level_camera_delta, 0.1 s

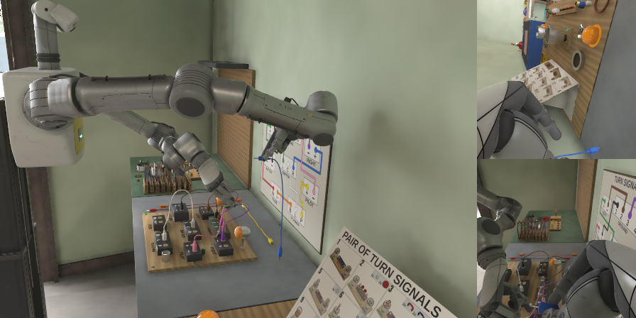R 89 293 1095, -57 82 -1, -2 0 100, 0, tips 16 38 134, 18 60 135, 7 48 68, -11 46 60. L -10 460 1144, 70 71 9, -13 0 99, 14, tips 15 -29 134, 16 -72 136, 7 -47 80, -11 -44 71. Base. Camera 680, 1 27 96, 100 -3 0

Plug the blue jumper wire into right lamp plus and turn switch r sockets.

R473462483499485501501t502520493i504481492m500500500r500499501 L499505463501487500501t500500500i500500500m500500500r500500499 B500500500
